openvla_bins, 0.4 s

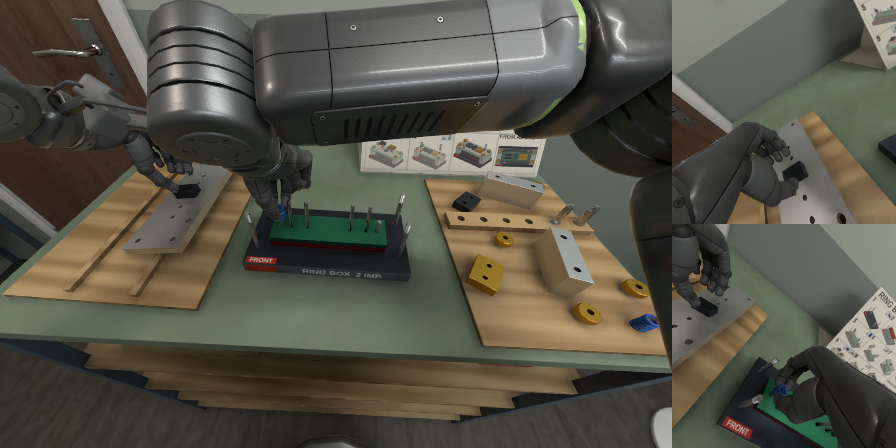R -90 -24 367, -2 69 73, 7 -72 69, 9, tips 15 36 123, 23 59 125, 6 60 124, -10 43 56, -22 42 51. L -283 -86 430, 15 61 78, -5 79 -61, 32, tips 15 -23 124, 21 -70 125, 4 -70 125, -12 -71 122, -27 -73 109. Base. Head -4 30. Camera 335, 2 -69 -73

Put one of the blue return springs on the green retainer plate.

128 133 133 128 128 128 0 128 128 128 128 128 128 128 128 128 128 128 128 128 128 128 128 128 128 128 128 128 85 128 128 128 128 128 128 128 128 128 128 128 128 128 128 128 128 128 128 128 128
